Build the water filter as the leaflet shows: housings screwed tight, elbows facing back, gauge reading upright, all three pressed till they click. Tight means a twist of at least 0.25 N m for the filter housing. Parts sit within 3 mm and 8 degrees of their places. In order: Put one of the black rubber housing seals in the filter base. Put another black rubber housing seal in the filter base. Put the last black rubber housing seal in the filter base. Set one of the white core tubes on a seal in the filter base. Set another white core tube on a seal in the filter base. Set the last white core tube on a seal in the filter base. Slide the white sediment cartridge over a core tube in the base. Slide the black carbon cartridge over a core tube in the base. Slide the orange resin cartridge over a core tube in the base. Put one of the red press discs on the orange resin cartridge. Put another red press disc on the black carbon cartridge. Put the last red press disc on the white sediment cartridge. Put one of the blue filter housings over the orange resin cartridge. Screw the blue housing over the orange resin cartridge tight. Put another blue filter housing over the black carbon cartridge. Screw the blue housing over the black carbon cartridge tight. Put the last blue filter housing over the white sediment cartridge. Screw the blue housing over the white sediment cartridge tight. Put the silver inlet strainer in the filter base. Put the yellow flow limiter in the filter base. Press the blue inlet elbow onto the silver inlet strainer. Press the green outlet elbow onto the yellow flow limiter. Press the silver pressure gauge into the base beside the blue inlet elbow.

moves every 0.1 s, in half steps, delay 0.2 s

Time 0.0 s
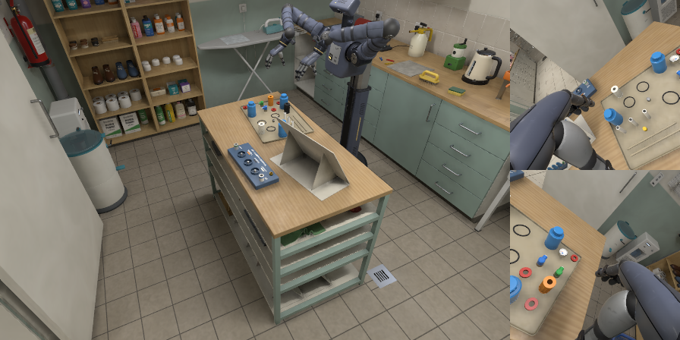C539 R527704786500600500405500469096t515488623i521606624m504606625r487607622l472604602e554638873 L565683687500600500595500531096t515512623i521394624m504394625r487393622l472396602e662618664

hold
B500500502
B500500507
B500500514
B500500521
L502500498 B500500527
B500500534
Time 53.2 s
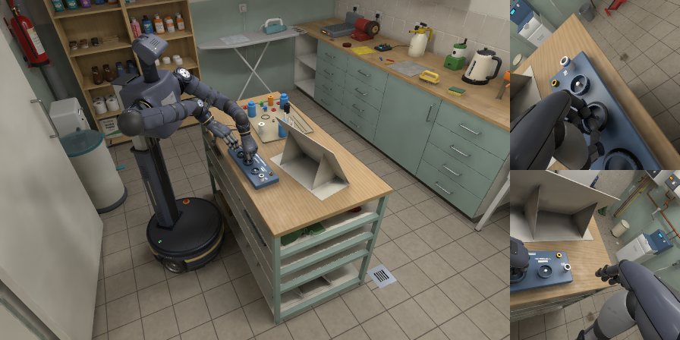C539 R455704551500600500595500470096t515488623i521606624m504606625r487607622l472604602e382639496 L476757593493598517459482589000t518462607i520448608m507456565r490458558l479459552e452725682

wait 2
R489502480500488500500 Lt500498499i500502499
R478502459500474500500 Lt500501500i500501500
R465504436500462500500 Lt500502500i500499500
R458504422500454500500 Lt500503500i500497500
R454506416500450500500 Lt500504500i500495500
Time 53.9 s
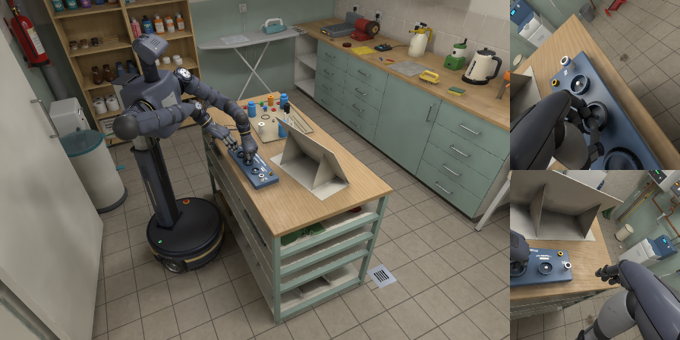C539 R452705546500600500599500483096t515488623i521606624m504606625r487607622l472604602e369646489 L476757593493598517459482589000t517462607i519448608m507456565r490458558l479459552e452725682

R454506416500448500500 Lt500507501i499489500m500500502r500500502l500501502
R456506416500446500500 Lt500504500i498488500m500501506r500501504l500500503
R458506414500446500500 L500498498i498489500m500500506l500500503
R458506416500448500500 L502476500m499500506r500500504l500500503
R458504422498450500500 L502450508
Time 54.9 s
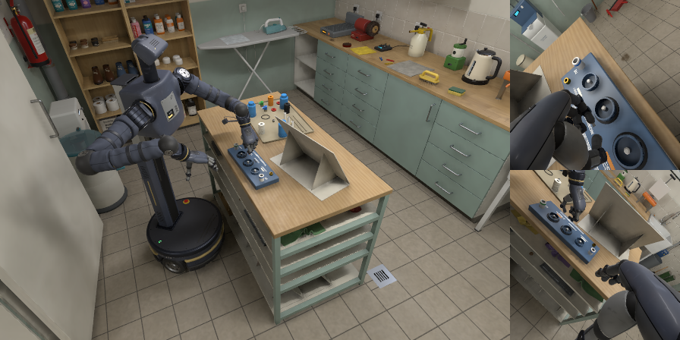C539 R431708506501600500579499561096t515488623i521606624m504606625r487607622l472604602e335672485 L478745604493599516458483589008t517469607i518436608m506456574r490459564l478459558e453720694

L519494609496498498500
L521494609496498498500l501501501
L521494611498496498500
R500500500 L519494611498496500500
L519494611496498500500
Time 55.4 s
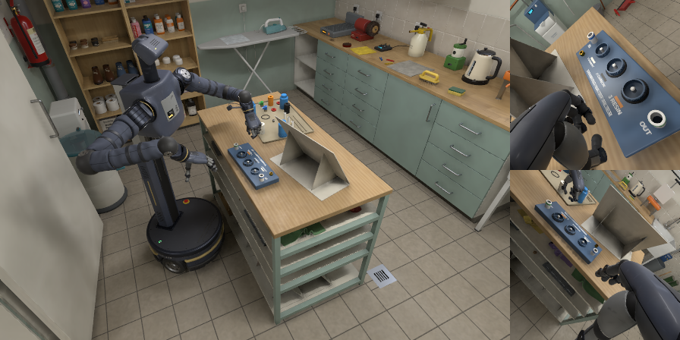C539 R431708506501600500578500562096t515488623i521606624m504606625r487607622l472604602e336672485 L484744634495599511455488588007t517469607i518437608m506457574r490460566l479461559e442713722

L521494611496496498500
L521494611496496498500
L519494609496498498500
L519494609498498498500
L521494611498496498500
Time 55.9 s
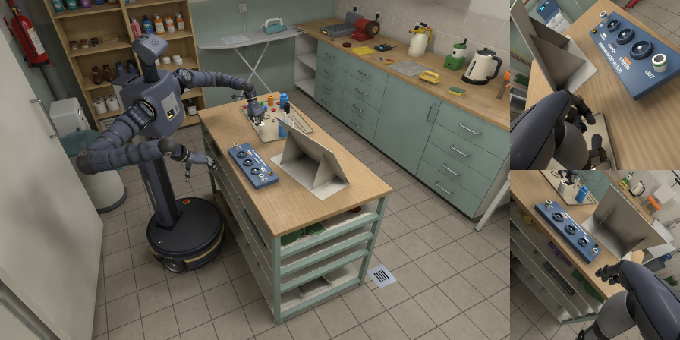C539 R431708506501600500578500562096t515488623i521606624m504606625r487607622l472604602e336672485 L489742664496600508452492587007t517469607i518437608m506457574r490460566l479461559e427697742

L521494611496496498500
L519494609496496498500
L519494609496496498500
L521494611496496498500
L521496611496498498500
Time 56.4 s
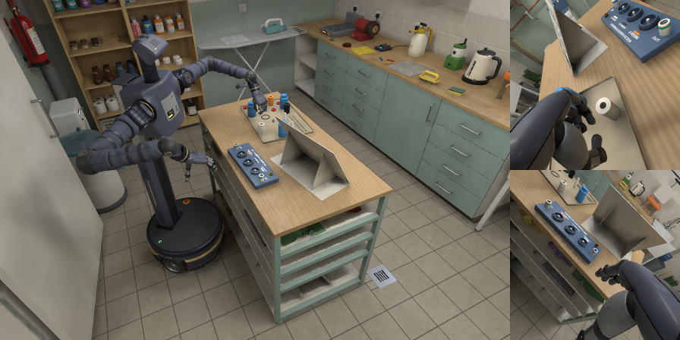C539 R431708506500600500578500562096t515488623i521606624m504606625r487607622l472604602e336672485 L495740694498600504449496586007t517469607i518437608m506457574r490460566l479461559e417674751

L519510607496498498500
L517528601496496498500
L514558579
L508580552
R500500500 L503578524
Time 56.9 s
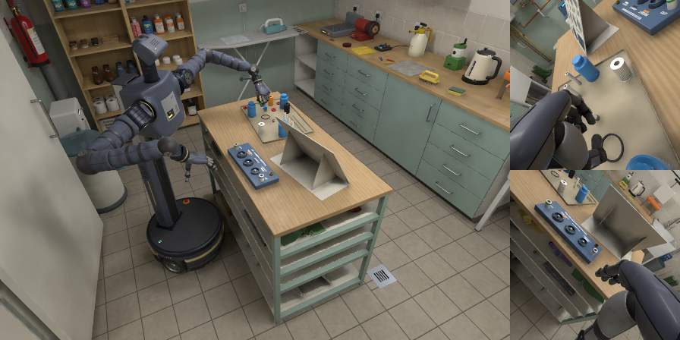C539 R431708506501600500578500562096t515488623i521606624m504606625r487607622l472604602e336672485 L500743722500600500446500584007t517469607i518437608m506457574r490460566l479461559e416672751

L502556508
L500530500
hold
hold
hold
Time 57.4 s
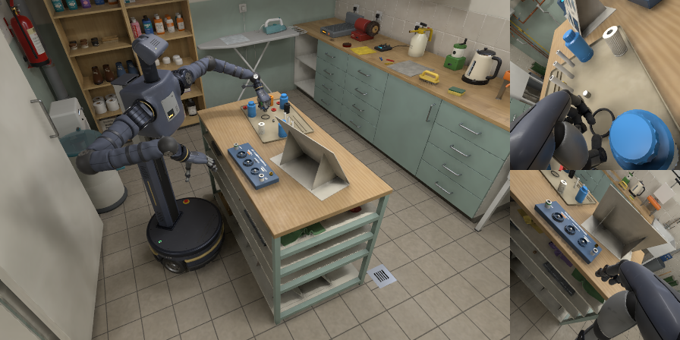C539 R431708506500600500578500562096t515488623i521606624m504606625r487607622l472604602e336672485 L501758727500600500446500584007t517469607i518437608m506457574r490460566l479461559e418682750

L500522500
L500542500
L500546498
L500536500
L500520500
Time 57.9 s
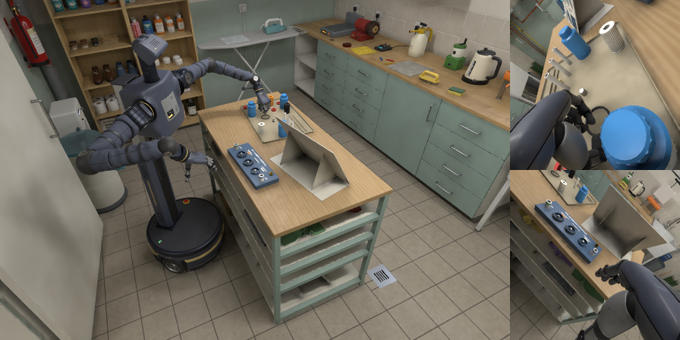C539 R430708506500600500578500562096t515488623i521606624m504606625r487607622l472604602e336672485 L501764727500600500446500584007t517469607i518437608m506457574r490460566l479461559e418687749

hold
hold
hold
hold
L500502500t500495499i500505500
L500504498
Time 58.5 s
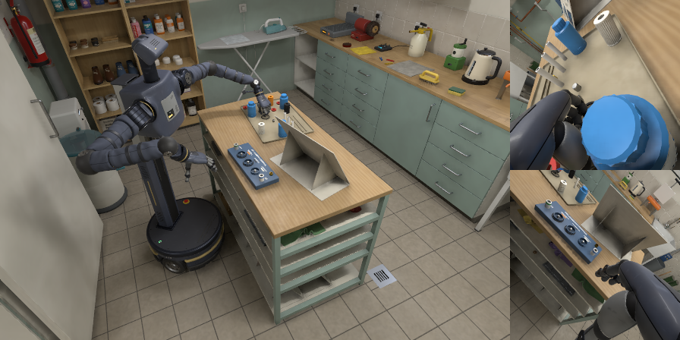C539 R431708506500600500578500562096t515488623i521606624m504606625r487607622l472604602e336672485 L501768727500600500446500584007t517469607i518437608m506457574r490460566l479461559e419689748

Lt500496500i500505500
L500500500i500505500
Li501505500
Lt500499500i501505500
Lt500498500i501505500
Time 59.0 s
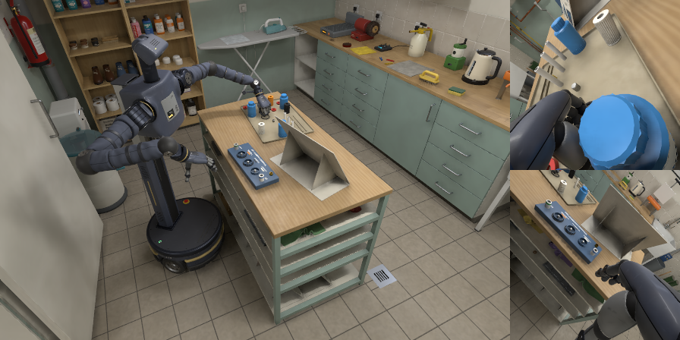C539 R431708506500600500578500562096t515488623i521606624m504606625r487607622l472604602e336672485 L501768727500600500446500584000t517464607i519444608m506457574r490460566l479461559e419689748

L500496500t500497500
L500474500t500496500
L500448500t500498498i500503498
L500422500t501497497i501505496m500500497r500500497l500500498
L498408492
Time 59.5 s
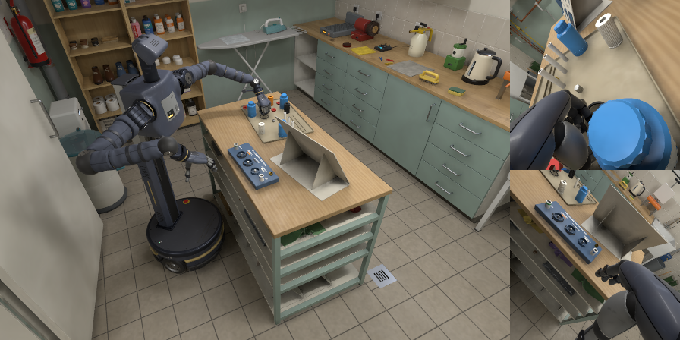C539 R431708506500600500578500562096t515488623i521606624m504606625r487607622l472604602e336672485 L501763727500600500446500584000t517462607i519448609m506457574r490460566l479461559e418685749

L496418464t501495498i501505497m500500497r500500497l501500497
L493440432502502502500m500500497r500500497
L492470408502504502500m500500497l501499498
L491492396502504502500m500500497r500500497l500500498
L489504392504504502500
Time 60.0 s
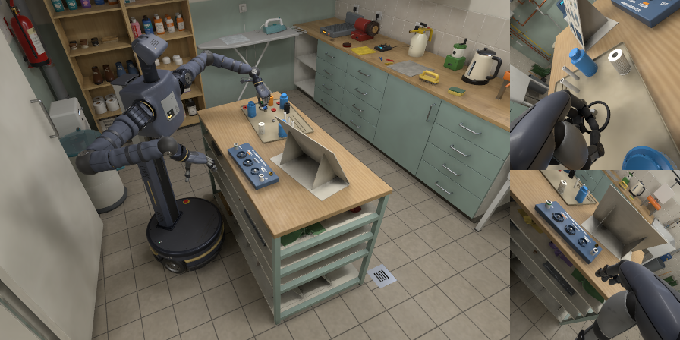C539 R430708506500600500578500562096t515488623i521606624m504606625r487607622l472604602e336672485 L500745714499600502447498585000t517462607i520448608m506456569r491460562l479461556e416673751

L489504392m500500497r499499498l500499498
L489504392502504500500
L489504392502504502500e531564477
L489504392504504502500m500499499r500499498l500499499
L491504392
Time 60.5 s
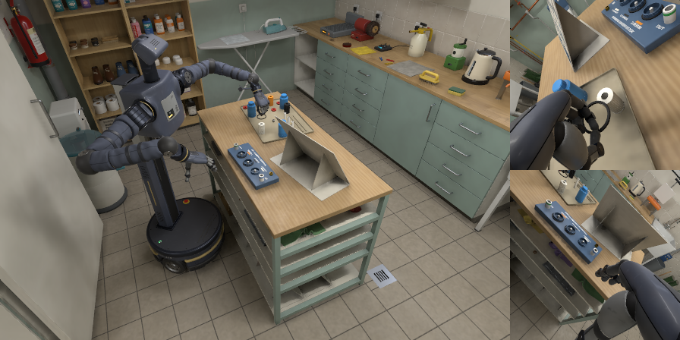C539 R430707506500600500578500562096t515488623i521606624m504606625r487607622l472604602e336672485 L497746685498600505450495587000t517462607i520448608m506456565r490459559l479459553e422689747

L489506392504504502500
L489504392504504502500
L489504392504504500500
L489504394504504500500
L489504392504504502500
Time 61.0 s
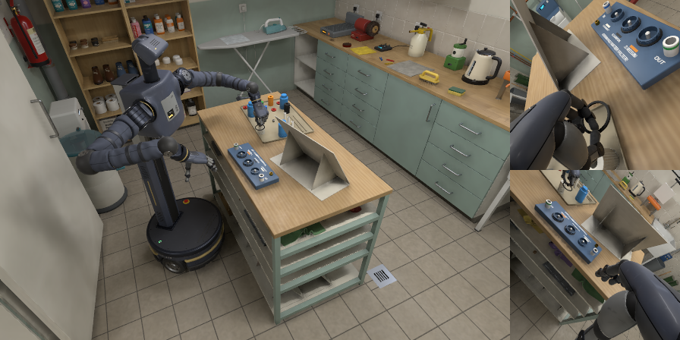C539 R431707506500600500578500562096t515488623i521606624m504606625r487607622l472604602e336672485 L494747656497600509453490588000t517462607i520448608m506455565r490458557l479459552e435706733

L489504392
L487504392502502502500
L487504394504504500500
L489504394504504500500
L489504392504504502500
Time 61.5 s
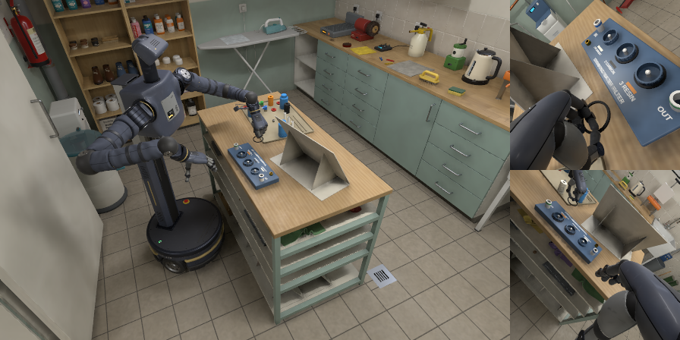C539 R431708506500600500578500562096t515488623i521606624m504606625r487607622l472604602e336672485 L491748627496599513456487589000t517462607i520448608m506455565r490458557l479459552e448716711

L489504392504504502500
L489504392504504500500
L489504394502504500500
L487502394502504500500
L487502396504502502500
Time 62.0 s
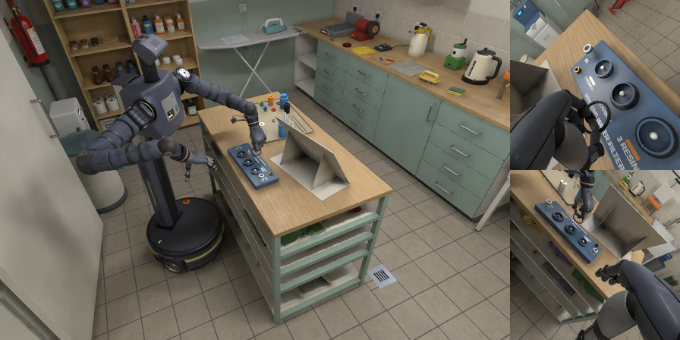C539 R431708506500600500578500562096t515488623i521606624m504606625r487607622l472604602e336672485 L488750598495598517460483590000t517462607i520449608m506455565r490458557l479459552e456719684

L490502402504502502500
L492502422502502500500
L494502446500502498500
L497502474
L500500494
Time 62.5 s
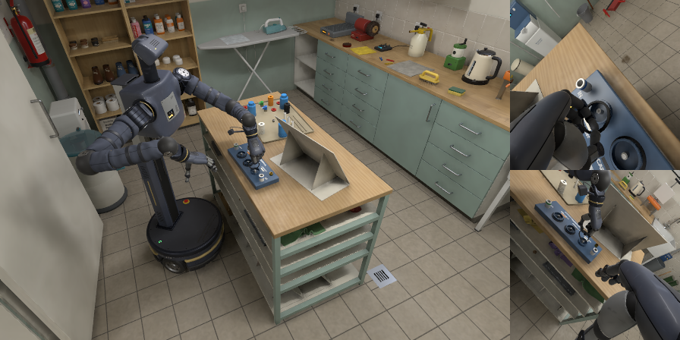C539 R431708506500600500578500562096t515488623i521606624m504606625r487607622l472604602e336672485 L485750575494598520462479590000t517462607i520449608m506455565r490458557l479459552e457716662

hold
hold
L504514496498500502500
L510526494496498504500
L508528496498498504500
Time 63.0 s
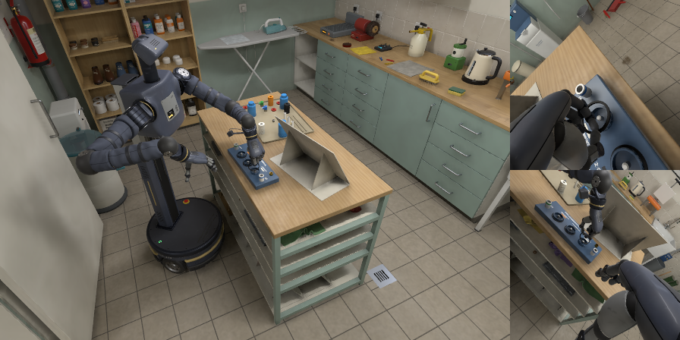C539 R430708506501600500578500562096t515488623i521606624m504606625r487607622l472604602e336672485 L485751574494598519462480590000t517462607i520449608m506455565r490458557l479459552e457717661

L504524498
L500516502
L500506504
L500502506
L500500508
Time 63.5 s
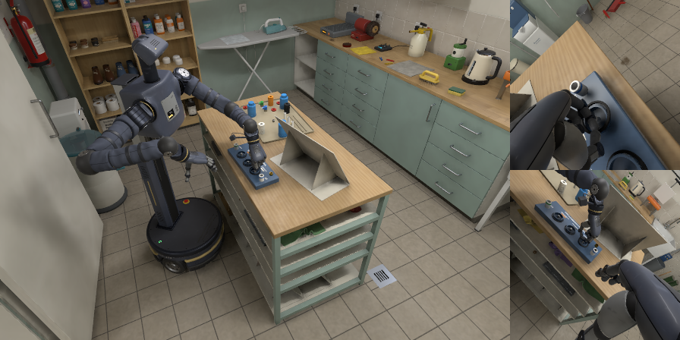C539 R430708506500600500578500562096t515488623i521606624m504606625r487607622l472604602e336672485 L486757573492598519461480590000t517462607i520449608m506455565r490458557l479459552e456718661

L500500506
hold
L498502500
hold
hold
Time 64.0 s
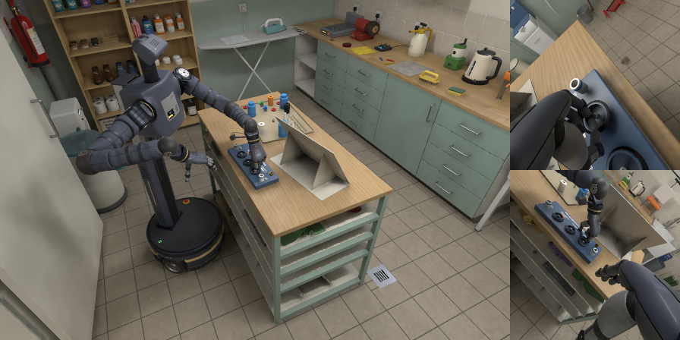C539 R431708506500600500578500562096t515488623i521606624m504606625r487607622l472604602e336672485 L486757574492598518461480590000t517463607i520449608m506455565r490458557l479459552e456719662

hold
Lt500498499i500502499
Lt500499500i500501500
L500502500t500502500i500498500
Lt500503500i500497500
Lt500505500i500495500
Lt500508500i499488501m500501502r500500502l500500502
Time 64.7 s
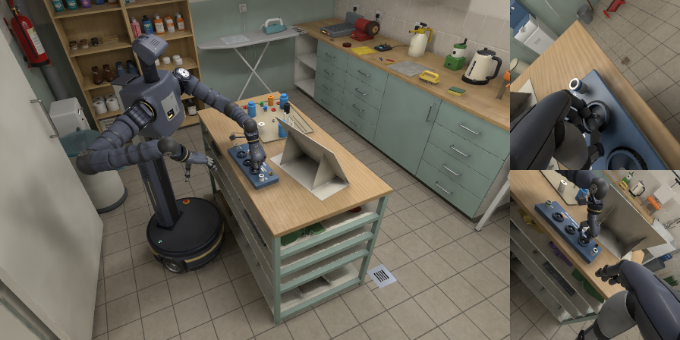C539 R430708506501600500578500562096t515488623i521606624m504606625r487607622l472604602e336672485 L486757574492598518461480590000t517463607i520449608m506455565r490458557l479459552e456719662

Lt500504500i498487500m500501505r500502503l500500503
Li498488500m500501507r500501506l501502505
Lt500499499i498493500m500500506l500502504
Lm500500504r500500504l500502503
Li499497502l500500502
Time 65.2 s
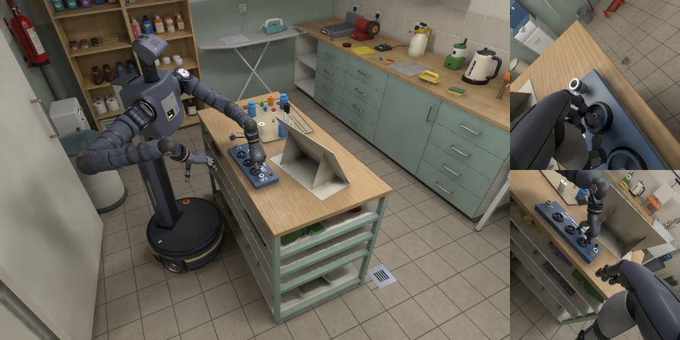C539 R430708506500600500578500562096t515488623i521606624m504606625r487607622l472604602e336672485 L486757574492598518461480590008t517470607i518436606m506457571r490460562l479460556e456719662

Li499498502m500500502r500500502
hold
Li499499502
Li499499502
Li499499502
L500488498i499499502
L500462498i499500502
L500430500i500501500e520466497
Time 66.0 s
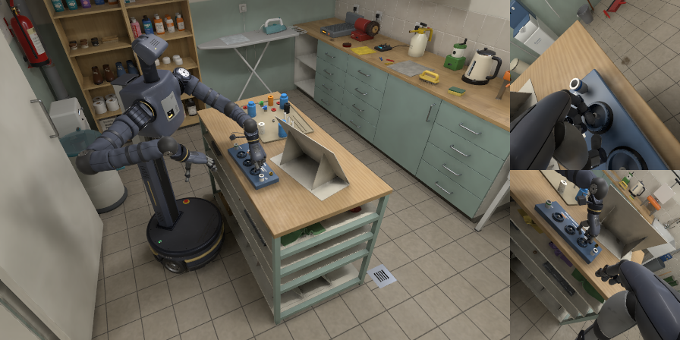C539 R430707506501600500578500562096t515488623i521606624m504606625r487607622l472604602e336672485 L486757575492598518461480590008t517469606i517436608m506457574r490460566l478461559e456719661

L500406500i500502499
L500394500
L500388500i500502499
L500388502
L502388502i500501499
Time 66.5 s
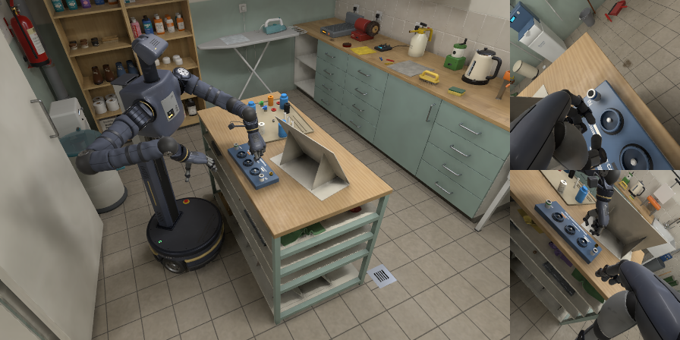C539 R430707506500600500578500562096t515488623i521606624m504606625r487607622l472604602e336672485 L486735574493598518461480590007t517469606i517436609m506457574r490460566l478460559e462708659

L507392512e528420503
L515396527e531404529
L530410549498496500500e524424541
L541428568496488498500e514456551
L550452584496484496500
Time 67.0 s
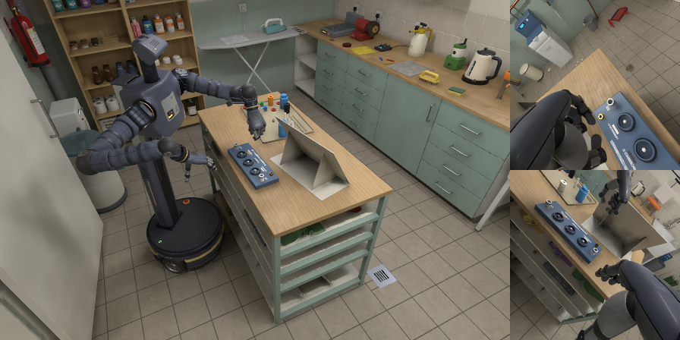C539 R430707506501600500578500562096t515488623i521606624m504606625r487607622l472604602e336672485 L489706578493598518461480590007t517469606i518437608m506457574r490460566l479460559e468688662

L554470592496484496500
L556484596496484498500
L556490596496484498500
L556492596496486496500
L556492596496486496500
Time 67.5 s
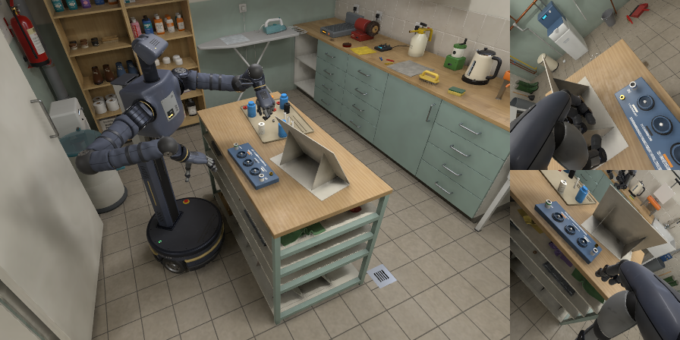C539 R431708506500600500578500562096t515488623i521606624m504606625r487607622l472604602e336672485 L503696601493599513448485584007t517469606i518437608m506457574r490460566l478460559e469686681

L556492596496486496500
L556490596496486496500
L556490596496486496500
L556492596496484496500
L556492596496484496500e486488547
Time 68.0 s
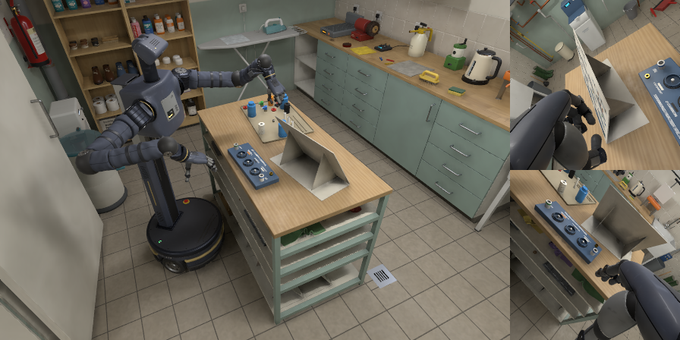C539 R431708506501600500578500562096t515488623i521606624m504606625r487607622l472604602e336672485 L518693627495600508437491577007t517469606i518437608m506457574r490460566l478460559e466686697

L556492596496486496500
L556494596496486496500
L556498596496484496500
L554516590496484494500
L550542582496486494500
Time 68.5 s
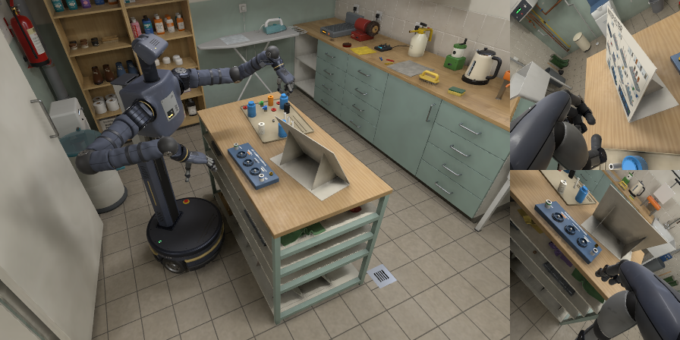C539 R430707506501600500578500562096t515488623i521606624m504606625r487607622l472604602e336671485 L534692653497600503427496568007t517469606i518437608m506457574r490460566l479460559e463683707

L539570566498490496500
L524592543
L513604521500498500500
L504610506
L500610500
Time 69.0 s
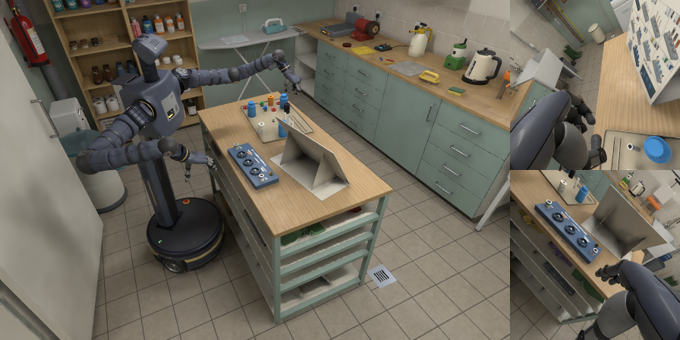C539 R431707506501600500578500562096t515488623i521606624m504606625r487607622l472604602e336671485 L544708670500600500421500561007t517469606i518437608m506457574r490460566l478460559e458691712

L498606500
L500592500
L500572500
L500544498
hold
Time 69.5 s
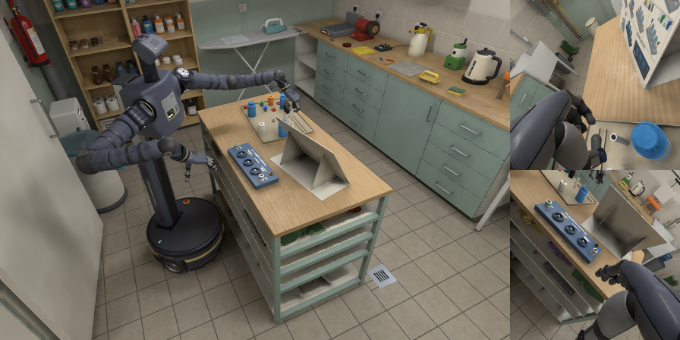C539 R431707506500600500578500562096t515488623i521606624m504606625r487607622l472604602e336671485 L545736670500600500420500561007t517469606i518437608m506457574r490460566l478460559e454702713

L500502500
hold
hold
Lt501501502i500499503
Lt501507509i499490511m499499510
Lt501519517i499476517m498485535
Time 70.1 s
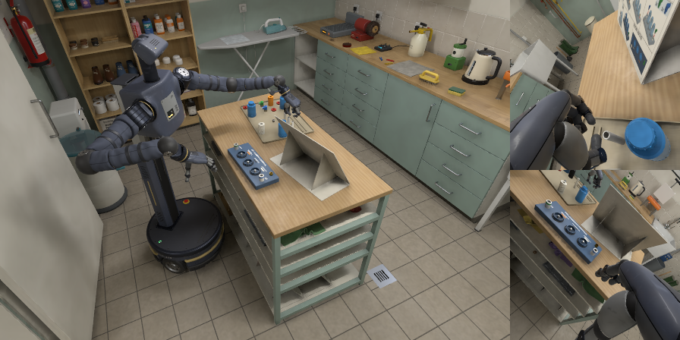C539 R431708506500600500578500562096t515488623i521606624m504606625r487607622l472604602e336671485 L545739670500600500420500561007t517469606i518437609m506457574r490460566l478460559e454703713

Lt500531516i502465513m498463547
Lt499530508i506471504m500443536
Lt498522500i506485498m501458515
Lt497512498i504495498m502474501
Lt498507499i502496499m501489500
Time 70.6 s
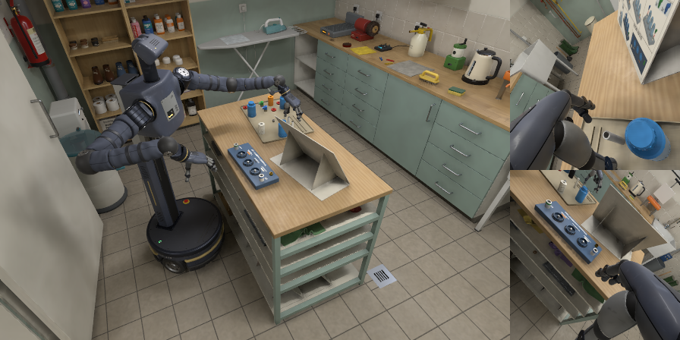C539 R431708506500600500578500562096t515488623i521606624m504606625r487607622l472604602e336671485 L545739670500600500420500561089t517506624i522398625m505405626r490460566l478460559e454703713

Lm501493500
hold
L498506500t500495501i500505500m500506499
L500522500t500488502i500512501m500512500
L500538500t500485501m500512500
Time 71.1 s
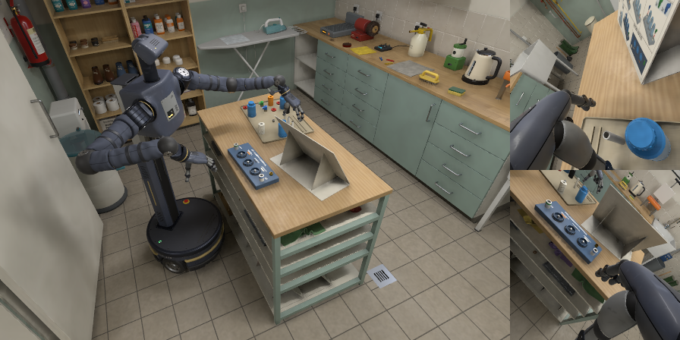C539 R431708506500600500578500562096t515488623i521606624m504606625r487607622l472604602e336671485 L545740670500600500420500561096t515511623i523397625m506395625r490460566l478460559e453704713

L500548500t500487500i501506499m500512500
L500550500t500490500i500507499m500512500
L500540500t500488500i500510500m500512500
L498528500t500487500i500510500m500512500
L500512500t500490500i500511500m500512500
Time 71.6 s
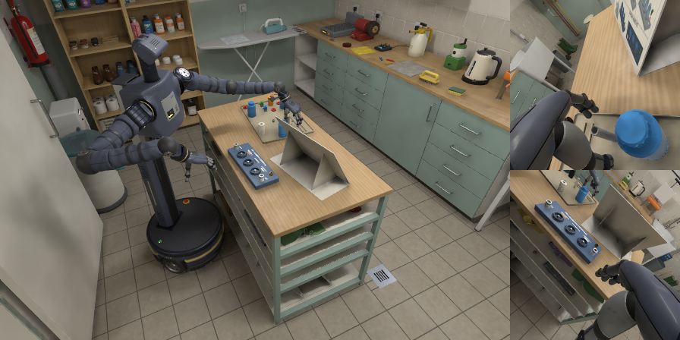C539 R431708506500600500578500562096t515488623i521606624m504606625r487607622l472604602e336671485 L545751670500600500420500561061t515491625i523414626m506416625r490460566l479460559e452708711

Lt500491500i500511500m500505500
Lt500498500i500505500m500505500
Lt500497500i500505500m500503500
Lt500498499i500503499m500503499
Lt500496500i500506500m500505500
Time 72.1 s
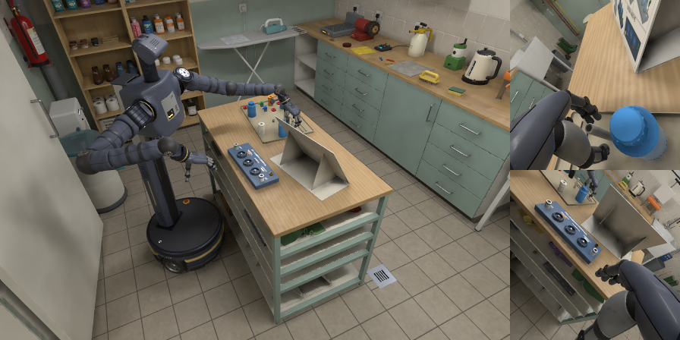C539 R431708506500600500578500562096t515488623i521606624m504606625r487607622l472604602e336671485 L545753670500600500420500561037t515479625i524427626m506428625r490460566l478460559e452708711

L500502500t500496500i500505500m500505500
Lt500496500i500505500m500504500
Lt500495500i500506500m500505500
Lt500496500i500505500m500505500
Lt500496500i500505500m500505500
